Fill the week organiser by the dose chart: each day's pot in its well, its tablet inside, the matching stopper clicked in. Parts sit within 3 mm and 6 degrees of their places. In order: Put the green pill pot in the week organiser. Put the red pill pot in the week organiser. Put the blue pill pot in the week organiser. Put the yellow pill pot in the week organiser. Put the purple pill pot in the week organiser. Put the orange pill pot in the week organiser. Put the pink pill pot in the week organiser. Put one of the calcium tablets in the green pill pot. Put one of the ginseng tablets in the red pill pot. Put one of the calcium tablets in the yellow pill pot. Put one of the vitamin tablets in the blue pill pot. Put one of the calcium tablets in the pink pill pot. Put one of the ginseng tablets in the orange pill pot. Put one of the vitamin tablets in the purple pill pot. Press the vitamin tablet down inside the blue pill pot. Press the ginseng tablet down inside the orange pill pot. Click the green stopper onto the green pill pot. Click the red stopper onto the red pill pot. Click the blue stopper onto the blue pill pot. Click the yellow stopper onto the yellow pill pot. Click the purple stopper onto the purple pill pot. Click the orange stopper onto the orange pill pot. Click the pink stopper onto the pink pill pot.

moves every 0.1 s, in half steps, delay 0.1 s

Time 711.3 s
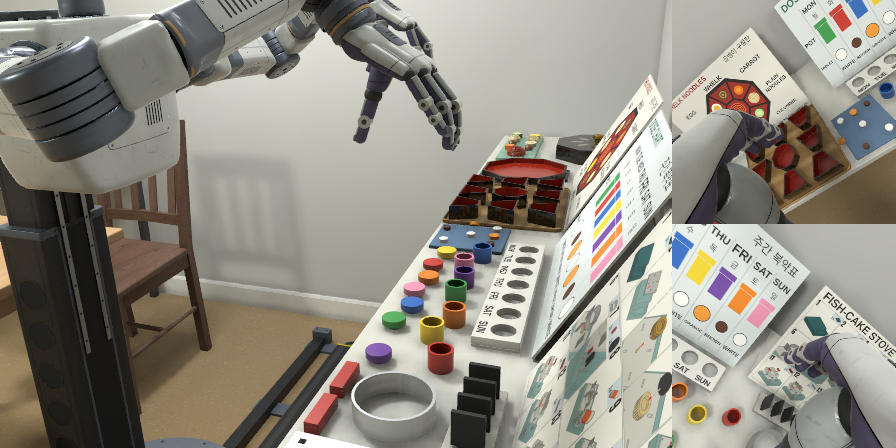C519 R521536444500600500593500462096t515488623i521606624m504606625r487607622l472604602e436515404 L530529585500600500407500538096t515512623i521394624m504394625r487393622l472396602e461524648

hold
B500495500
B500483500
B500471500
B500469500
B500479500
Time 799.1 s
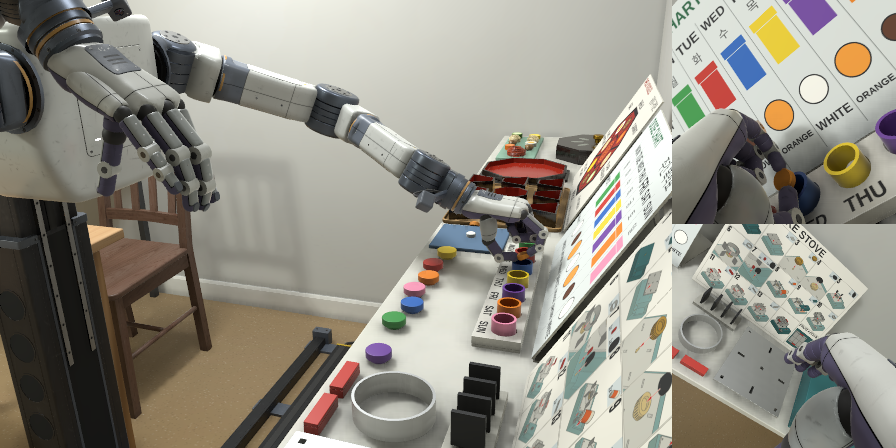C519 R456536395500600500593500462096t515488623i521606624m504606625r487607622l472604602e362519373 L575602495540590484416543534007t518469607i518439608m507455565r490458557l478459552e495550582

Lt500504501i500497500r500501500
Lt500506500i500495499
hold
hold
hold
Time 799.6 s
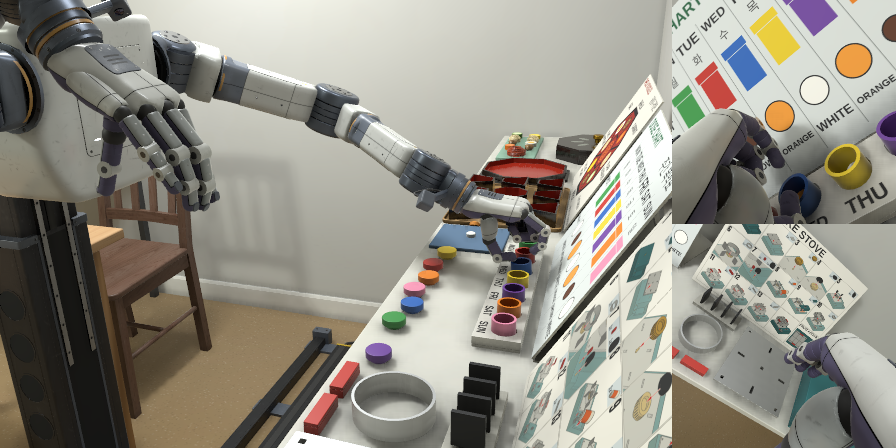C519 R456536395500600500593500462096t515488623i521606624m504606625r487607622l472604602e362519373 L575601495540590484416543534014t518474607i518434608m507455565r490459558l478459553e495550582

L500502502t499502500i499498500m500501502r500500502l500500502
L497498514502500504500i499499500m500501505l500501504
L493494532503500508500t499502500m500500506r500501506
L489494561505500512500t499500500m500500506l500500503
L481496587506502519500t500498500m500500505r500501504l501500502
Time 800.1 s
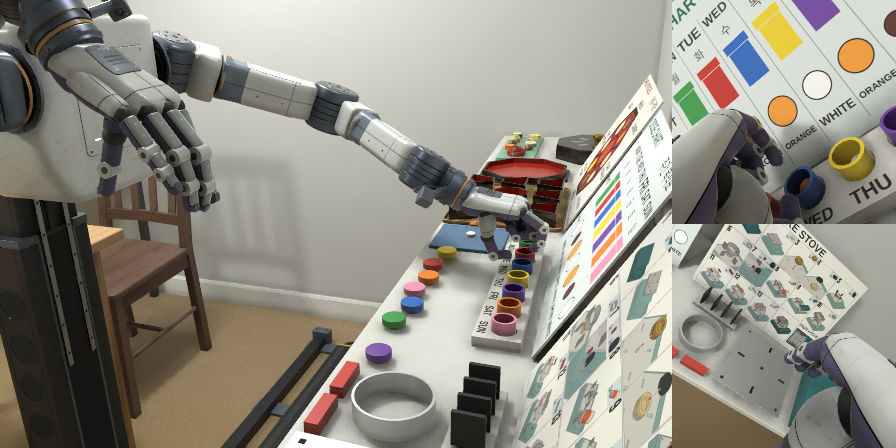C519 R456536395500600500593500462096t515488623i521606624m504606625r487607622l472604602e362519373 L574601498537592485415540534017t517476606i517432608m507456569r490459561l478460556e495548585

L477498604508500521500r500500502
L475498606508500521500r500500502l500500502e480452575
L475500604510500523500l500500502
L477498602510500523500
L477498600508500521500l501501501
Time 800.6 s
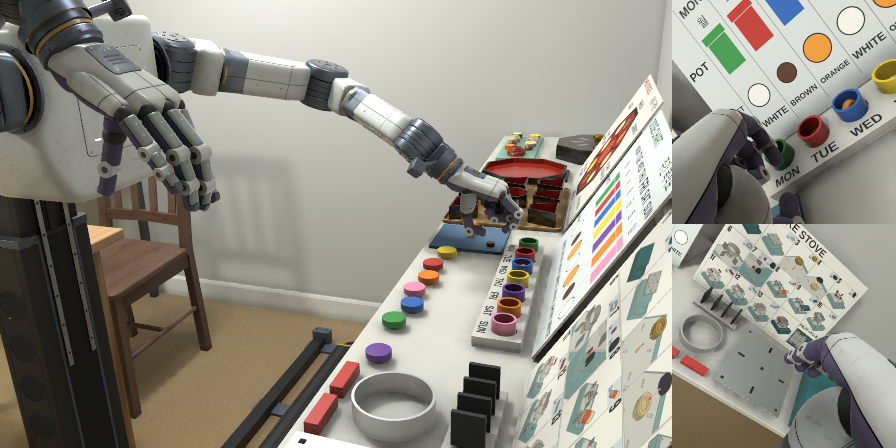C519 R456536395500600500593500462096t515488623i521606624m504606625r487607622l472604602e362519373 L568601524520598492410522537015t517474606i517432608m507456574r490460565l478460559e490538604

L480502595508500519500
L484516567507500517500
L491528539505500512500
L497522516503500508500
hold
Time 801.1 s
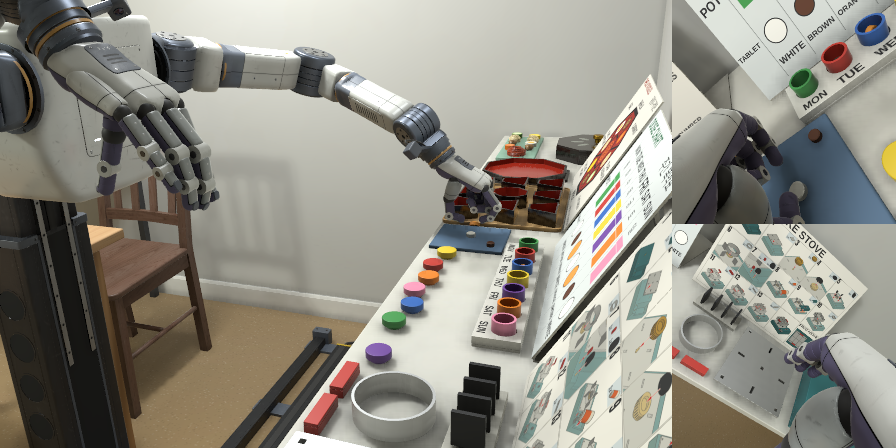C519 R456536396500600500593500462096t515488623i521606624m504606625r487607622l472604602e362519373 L562604545505600498407505538015t517474606i517432608m507456574r490460566l479461560e484533614

hold
L500500500
L500504500
L500520498
L500534498
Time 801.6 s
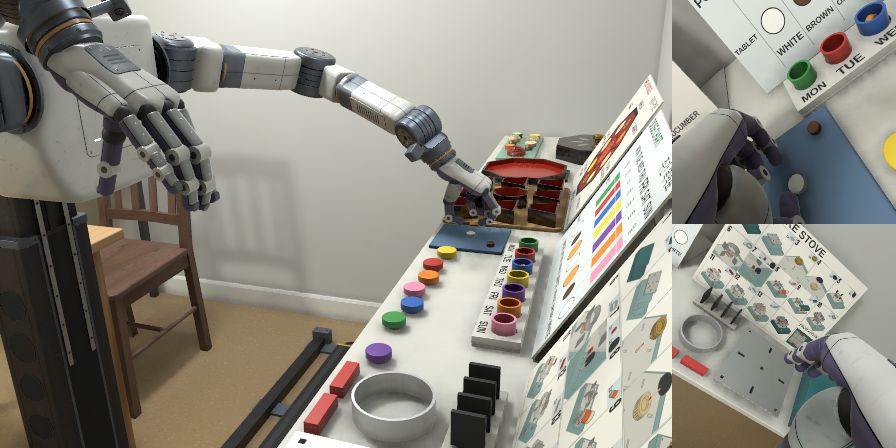C519 R456536395500600500593500462096t515488623i521606624m504606625r487607622l472604602e363519373 L562605546503600499407503538015t517474606i517432608m507456574r490460566l479461560e484533614

L502532498
L502520500
hold
hold
Lt501495500i501505500
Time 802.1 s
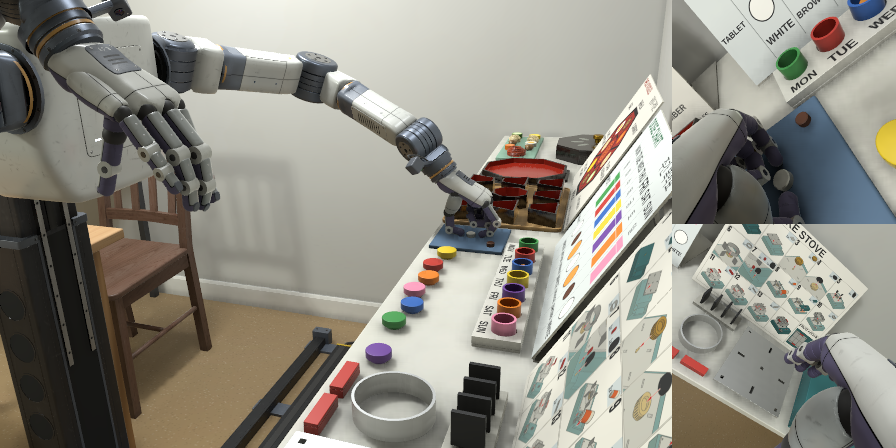C519 R456536395500600500593500462096t515488623i521606624m504606625r487607622l472604602e363519373 L562611545503600499407503538015t517474606i517432608m507456574r490460566l479461560e485535612

hold
Li501505500
Li500505500
Li500505500
Li500502500
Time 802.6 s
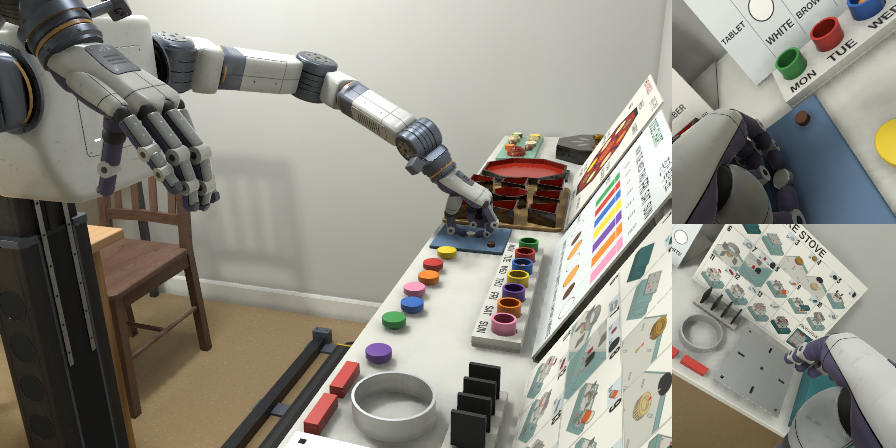C519 R456536395500600500593500462096t515488623i521606624m504606625r487607622l472604602e363519373 L562611545503600499407503538007t518469606i518438608m507456574r490460566l479461560e485535612

Lt500501499i500501499l500500499
Lt500498498i501502498m500500497r500500497l500500497
L500500500t500498499l501500497
L500492500t500496499i501504499m500500497r500500497
L500482500m500500497r500500497l501499497
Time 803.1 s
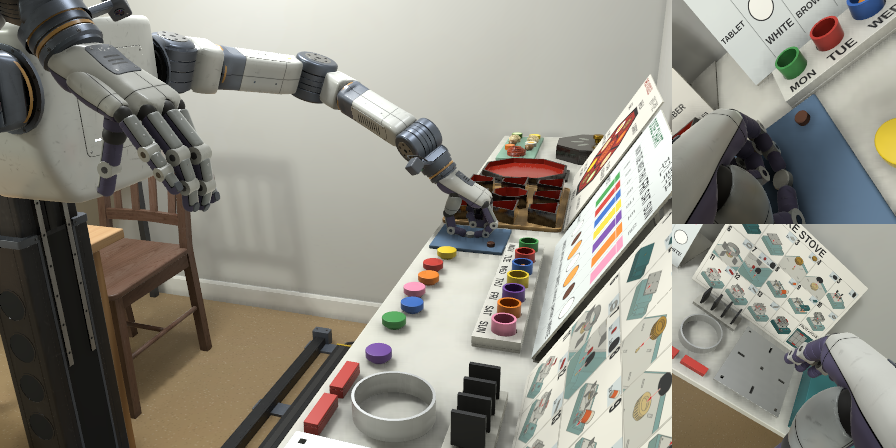C519 R456536395500600500593500462096t515488623i521606624m504606625r487607622l472604602e363519373 L562611545503600499407503538006t518469605i519439607m507456572r490460564l479461557e485535612

L500464498498500496500m500500497e495484510
L499448494497500492500t500498499m500500497r500500497e493476515
L496448476497500490500m500500497r500499497l500500498
L494460451495500490500
L493478423495502488500i500505498m500500497l500499498
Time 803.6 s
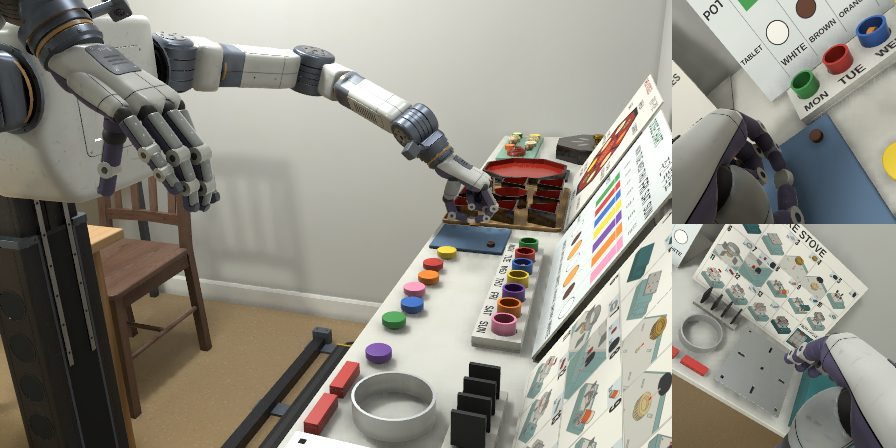C519 R456536395500600500593500462096t515488623i521606624m504606625r487607622l472604602e363519373 L562601543508600497408508537005t518468606i519439608m507456568r490460560l479460554e484532615

L492496405495500488500
L491500393493500485500r500499499
L489502391493500485500
L489500395493500485500e528532436
L489500395493500483500e526530432
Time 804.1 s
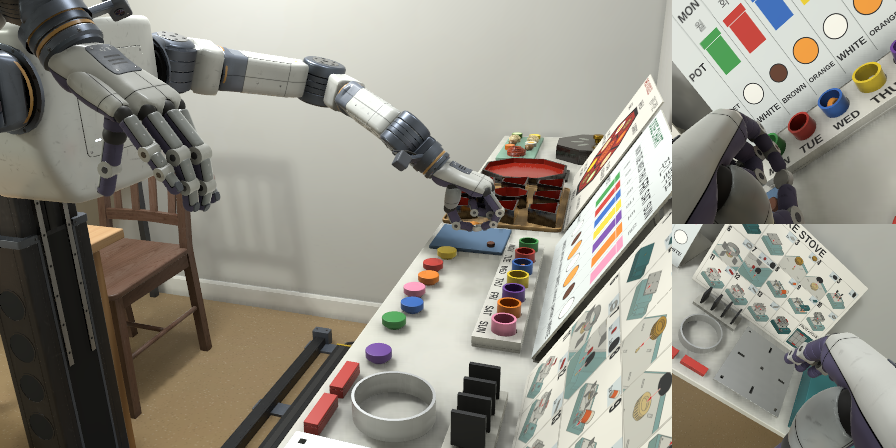C519 R456536395500600500593500462096t515488623i521606624m504606625r487607622l472604602e363519373 L560598518520598492410522537005t518468606i518439608m507456565r490459558l479459552e490538604

L491502397493500483500e522532430
L489504393493500485500e519536423
L491500395493500485500e515536419
L489500395493500483500e511534417
L491502395493500483500e508532412
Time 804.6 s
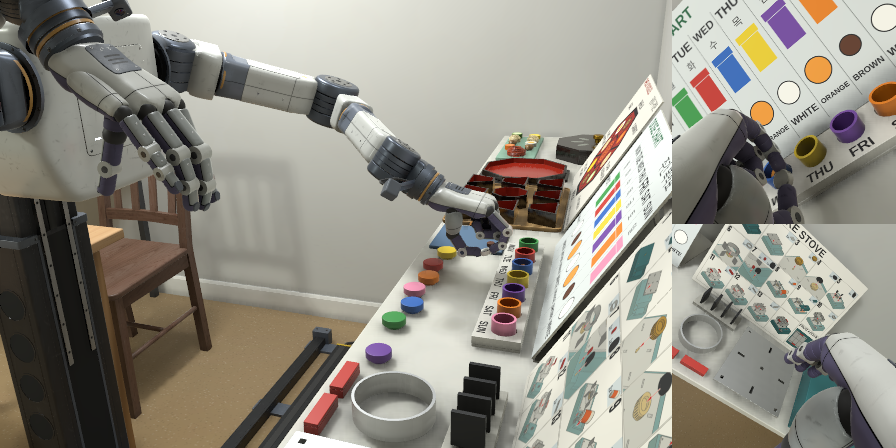C519 R456536395500600500593500462096t515488623i521606624m504606625r487607622l472604602e362518373 L558598490533593486414536535005t518468606i518439608m507456565r490459558l479459552e496547584

L489502395495500486500e504530408
L489502395495500486500e498528405
L491502395493500483500e492524405
L491502399493500483500e486522406
L490502409493500485500e483518412
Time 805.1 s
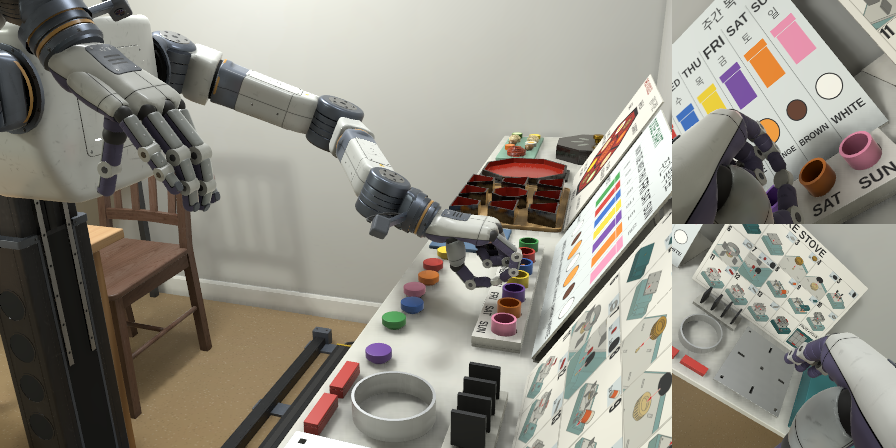C519 R456536395500600500593500462096t515488623i521606624m504606625r487607622l472604602e363518373 L557599462546587481420549533005t518468606i518439608m507456565r490459558l479459552e497554560

L494508433495500490500
L497516462497500494500
L497514484498500496500
hold
hold
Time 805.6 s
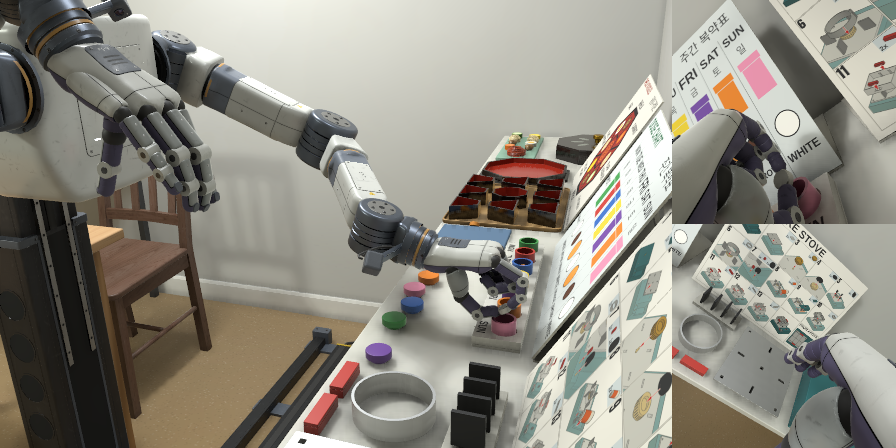C519 R456536395500600500593500462096t515488623i521606624m504606625r487607622l472604602e362518373 L555601447553582478424557531005t518468606i518439608m507456565r490459558l479459552e493558545

hold
L502498502
Lt500499499i501504498r500499500
Lt500499500i500501500
L500500502t500501500i500499500r500501500
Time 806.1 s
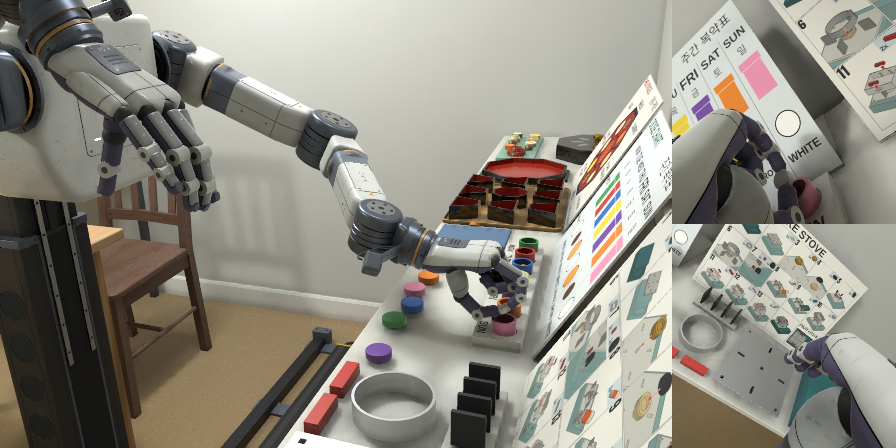C519 R456536395500600500593500462096t515488623i521606624m504606625r487607622l472604602e362518373 L555601447553582478424557531005t518468606i518439608m507456565r490458558l479459552e493558545

Lt500503500i500497500r500501500
Lt500505501i500496499
hold
Lt499502500i499497500m500500502r500500502l500501502
hold
